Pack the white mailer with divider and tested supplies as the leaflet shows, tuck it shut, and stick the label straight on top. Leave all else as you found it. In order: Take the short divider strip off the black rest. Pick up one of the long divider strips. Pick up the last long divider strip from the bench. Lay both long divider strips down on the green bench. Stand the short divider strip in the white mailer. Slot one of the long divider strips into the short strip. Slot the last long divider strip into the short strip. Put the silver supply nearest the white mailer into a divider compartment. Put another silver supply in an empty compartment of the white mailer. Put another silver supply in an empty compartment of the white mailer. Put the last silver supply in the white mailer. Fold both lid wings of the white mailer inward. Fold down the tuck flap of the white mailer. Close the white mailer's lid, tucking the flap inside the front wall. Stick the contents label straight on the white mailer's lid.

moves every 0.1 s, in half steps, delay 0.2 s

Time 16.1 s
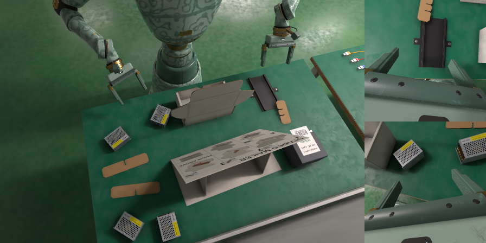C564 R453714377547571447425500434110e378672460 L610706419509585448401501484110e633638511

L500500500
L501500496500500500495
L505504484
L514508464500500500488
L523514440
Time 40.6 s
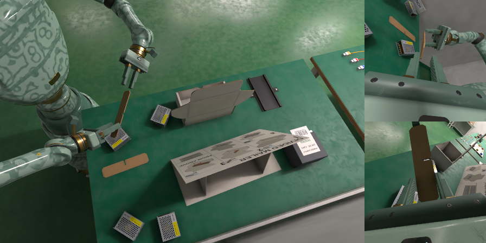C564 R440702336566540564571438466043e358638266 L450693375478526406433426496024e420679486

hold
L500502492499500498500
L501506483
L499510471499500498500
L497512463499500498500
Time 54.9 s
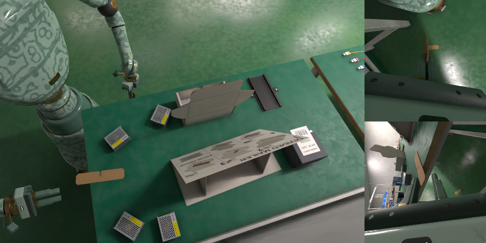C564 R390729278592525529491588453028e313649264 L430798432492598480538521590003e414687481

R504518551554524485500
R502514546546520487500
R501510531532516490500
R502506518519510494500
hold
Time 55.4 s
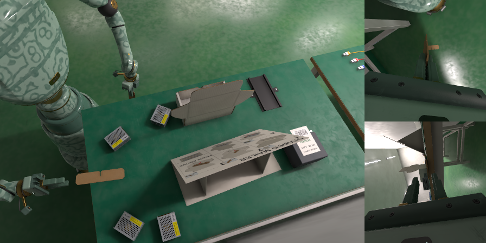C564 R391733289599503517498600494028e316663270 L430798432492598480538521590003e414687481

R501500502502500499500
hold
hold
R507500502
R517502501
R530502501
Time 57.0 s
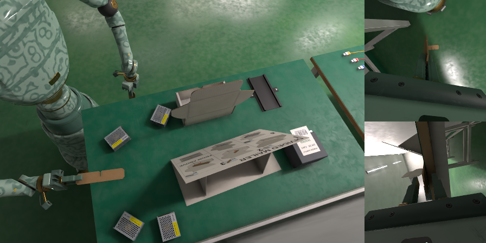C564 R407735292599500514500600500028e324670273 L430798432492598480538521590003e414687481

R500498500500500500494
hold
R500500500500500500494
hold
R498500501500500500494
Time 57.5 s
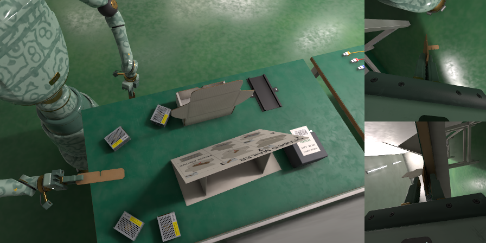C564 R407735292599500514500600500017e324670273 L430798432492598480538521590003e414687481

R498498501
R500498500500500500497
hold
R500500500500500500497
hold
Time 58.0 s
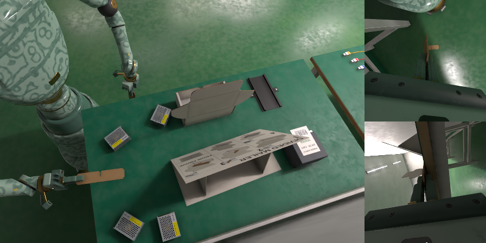C564 R407735292599500514500600500006e324670273 L430798432492598480538521590003e414687481

hold
hold
R491492499
R482484497
R468470499502500499500
R456454501504500501500
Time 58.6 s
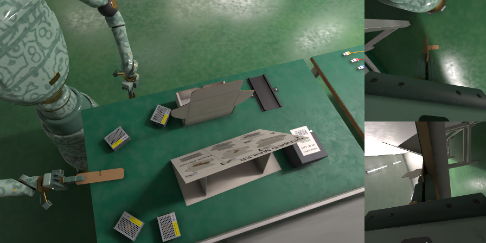C564 R407734291599500514500600500003e324670273 L430798432492598480538521590003e414687481

R448436508513502500500
R446420515520506502500e455434476
R443414518527512506500
R440420515531520513500
R439444507533528523500
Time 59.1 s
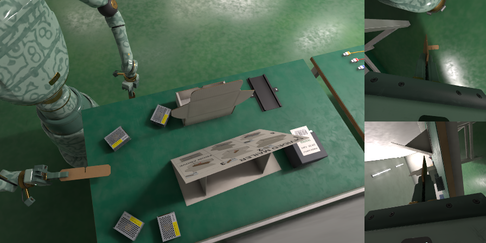C564 R394718294600502510497599511003e310652266 L430798432492598480538521590003e414687481

R441474500531534532500
R449514491528536542500
R455546485526538548500
R460574481524538549500
R463596482524538551500
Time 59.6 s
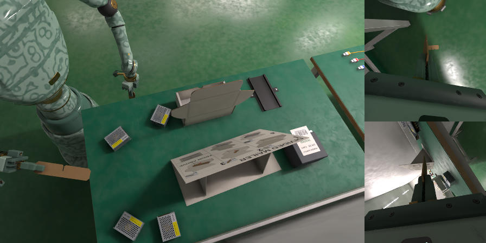C564 R378711294594531484478588542003e302639266 L430798432492598480538521590003e414687481

R468612485524540551500
R472618490528540548500
R477622499531540545500e544560505 L500500500
R482624508534542542500
R488622516537542539500
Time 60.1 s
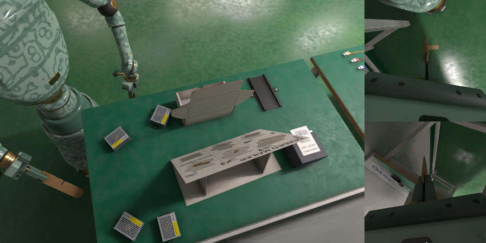C564 R370736291565569469465564569003e306648266 L430798432492598480538521590003e414687481

R494620527541544535500
R503614537541544531500
R512606544544546526500e565558528
R522598550545548524500
R531590553544548520500
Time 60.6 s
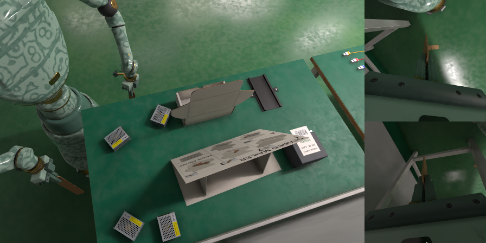C564 R368769296527594480484524596003e320666271 L430798432492598481538521590003e414687481

R536580554541548516500
R538570549538546515500
R532550536528534510500
R523530520516522505500
R509514510508512504500
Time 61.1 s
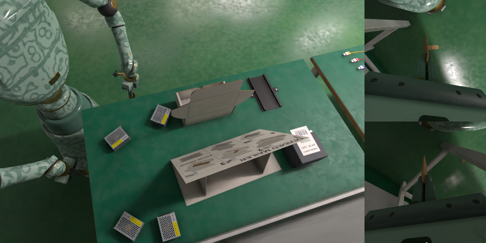C564 R377794310509599512528486595003e339680282 L430798432492598481538521590003e414687481

R501504504503504501500
hold
hold
hold
hold
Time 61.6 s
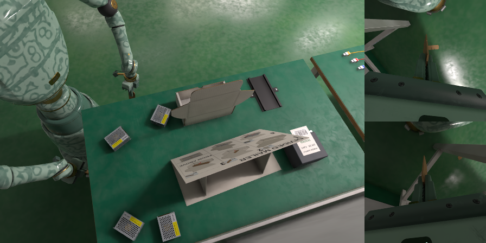C564 R380798312508598519538479590003e343683285 L430798432492598480538521590003e414687481

R497500499
hold
R499498498
hold
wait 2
B499503496
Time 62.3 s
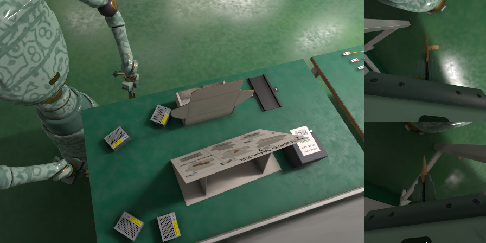C564 R380798312508598519538480590003e343682285 L430798432492598480538521590003e414687481

B496509488
B493516477
B490522468
B488528460
B487534453
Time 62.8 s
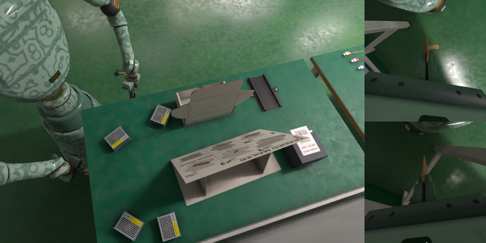C564 R376798315509598518542480588003e339682289 L432798433491598481543521588003e417687482

B485539447
B483542442
B483544438
B483546436
B482547435
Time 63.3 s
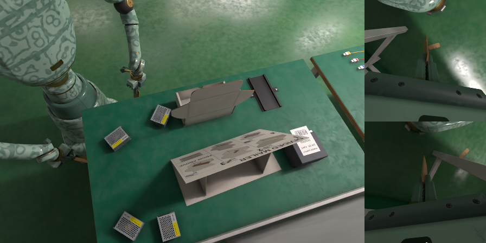C564 R359798334513598516560480577003e316682317 L439798436487598483561521577003e436687488

B482546436
B483544438
B484542442
B485539446
R500500500 B486534452
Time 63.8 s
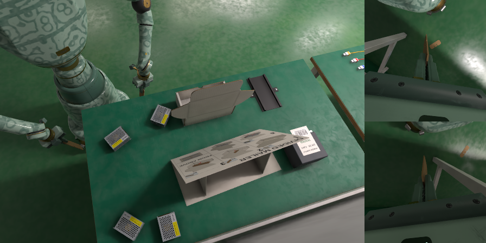C564 R346798355516598513575480562003e302682345 L446798437484598486576521562003e453687489

B488529460
B490523468
B493517476
B496510485
B498505494
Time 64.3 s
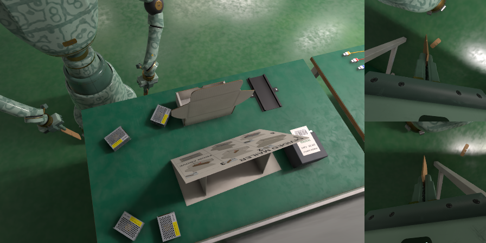C564 R340798372518598510584480550003e294683371 L452798438482598489585521549003e468687487

B499505497
B500510495
B500518491
B499525487
B499532483
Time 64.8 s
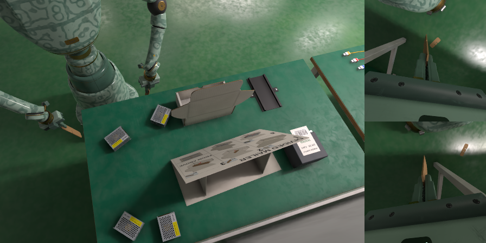C564 R341798375518598510586479547003e295683376 L455798438482598490586521547003e472687486

B499538480
B500543478
B500548476
B499552473
B499555471
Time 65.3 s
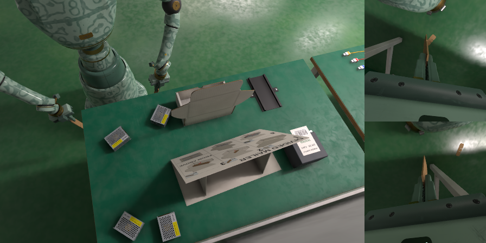C564 R352798386519598508589480541003e305683390 L470798441481598491589521540003e489687488

B500557471
B500558470
B500557470
B499557470
B499555471
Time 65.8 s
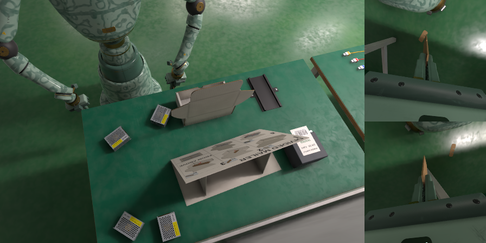C564 R370798402519598506593480531003e323683411 L493798443480598493593521530003e517687488

B499553473
B500549475
B500545477
B499539479
B499534482
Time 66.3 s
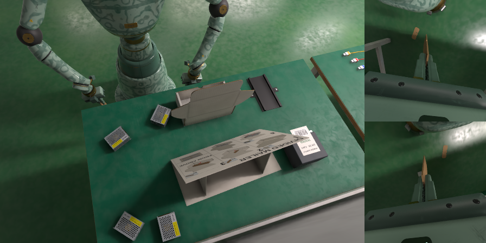C564 R388798415520598504596480521003e343683429 L515798444479598495596521520003e544687486

B499527486
B500521490
B500513493
B500506497
hold
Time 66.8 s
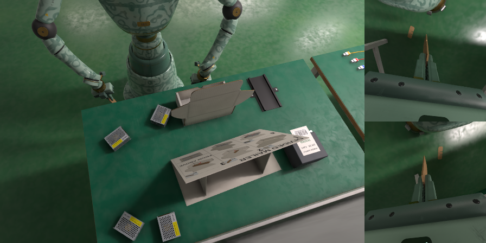C564 R399798422520598503597480516003e356683438 L527798443479598497597521515003e559687483

hold
hold
hold
R500500500 L500500500
R500506500e499508504 L500506500
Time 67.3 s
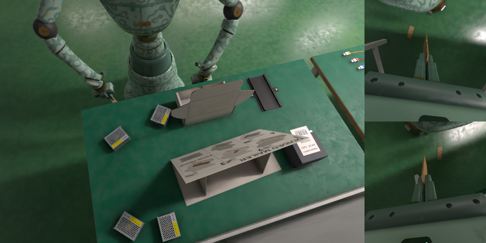C564 R399798422520598503597480516003e357683439 L528798443479598497597521515003e561687482

R501514502e496518508 L500514500e499516504
R499520503e492528509 L501520502e500526508
R498526501e492534507 L501526502e502532508
R501534502e494542506 L500534500e503538503
R501542502e495548506 L498542501e501544502
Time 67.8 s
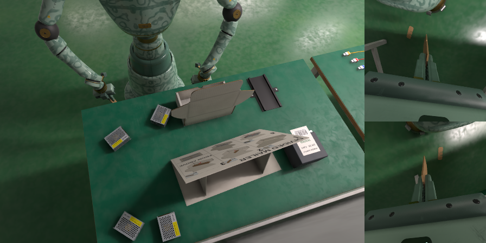C564 R399801422520598503597480516003e356686440 L528802443479598497597521515003e560690483

R500548500500500500500e499550504 L500548500e498548501
R500552500e503552503 L501550502500500500500e496550499
R500546500e499548503 L500544500e500546500
R500542500e496546501 L500542500e502544499
R499540503e494544500 L503542501e504542499
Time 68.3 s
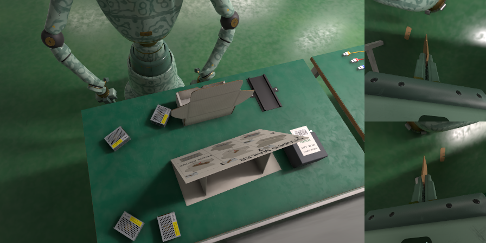C564 R399814422520598504597480516003e356699442 L527815443479598497597521515003e560702483

R501540502e496544499 L501540502e504542499
R500538500e494542500 L500536500e504540501
R498536501e494542500 L500536500e506540500
R498540501502500499500e496542499 L500540500e504542499
R500540500e496544499 L498540501e504542499
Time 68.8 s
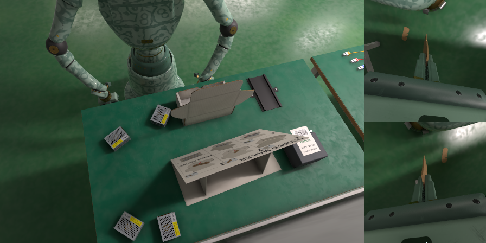C564 R399825422520598503597480516003e355711442 L528826443479598497597521515003e561714483

R501542502e496544499 L500540500e504542499
R499540503e496542499 L503540501e504542499
R500538500e496542499 L501538502e504540499
R500538500e495542497 L500538500502500499500e504540499
R500538500e493542498 L500538500e506540498
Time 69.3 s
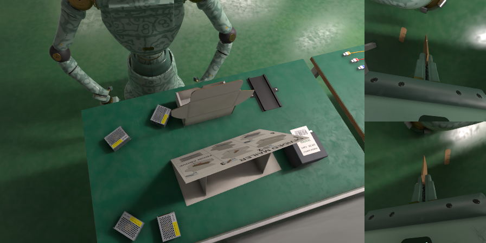C564 R399836423520598504597479516003e353723442 L528837443479598497597521515003e562725483

R498540501e496544499 L500542500e506542498
R500540500e496544499 L501540502e506540498
R501542502e497544499 L498542501e504542499
R498540501e496544499 L500540500e504542499
R498540501e496544499 L500540500e504542499
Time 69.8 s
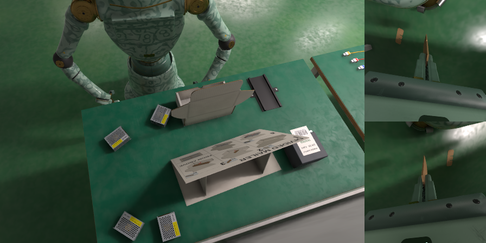C564 R399847423520598504597479516003e352734441 L528848444479598498597521515003e563736482

R500542500500502500500e497544499 L500540500e504540499
R500540500e497542499 L500538500e504540499
R500538500e496542499 L500538500e504538499
R500540500e498542501 L500540500e502540499
R500540500e498542501 L502540499e502540499
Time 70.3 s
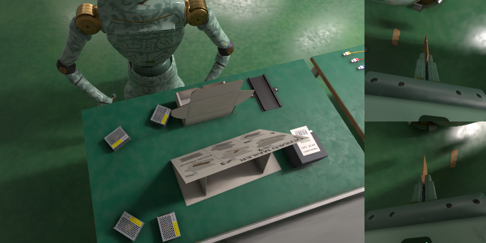C564 R399859423520598504597479515003e351746441 L527859444479598498597521515003e564748482

R500536500498500501500e496540499 L500536500e504538499
R499538498e496540499 L500538500498500501500e504538499
R500540500e498542501 L501540497e502540499
R500538500e499542503 L501540497e502540499
R499538498e497540503 L499538498e502540499
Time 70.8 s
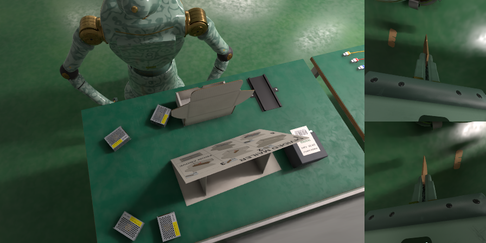C564 R399871423520598504597479515003e350760441 L527871443479598498597521515003e565761481

R499534498e497540503 L499534498e504538501
R499530498e492536502 L501528497e508534504
R499522498e495528504 L501522497497498499500e504526505
R501514497e500518506 L501514497e499516504
R499506498498500501500e502508508 L499506498e497508503
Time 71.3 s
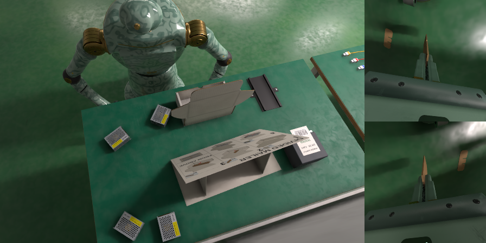C564 R399879422520598504597480516003e349768441 L528879443479598497597521515003e566769481

R501502502 Le496504501
hold
hold
hold
R513504496499502498500 L489502491501502502500
R529508493501504496500 L476506478501504502500
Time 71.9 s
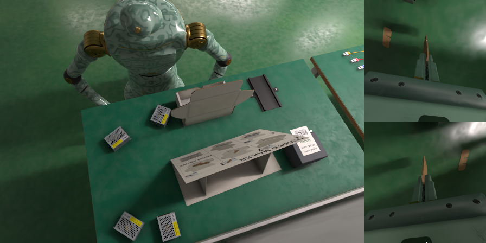C564 R399880422520598503597480516003e349771443 L528881442479598496597521515003e566771482

R551512488501508496500 L458514459499508504500
R571516486500512494500 L441518445500510506500
R584518482502514493500 L431520436500512506500
R588518479501514491500 L426520431500512506500
R586520479500514492500 L426520431500512506500
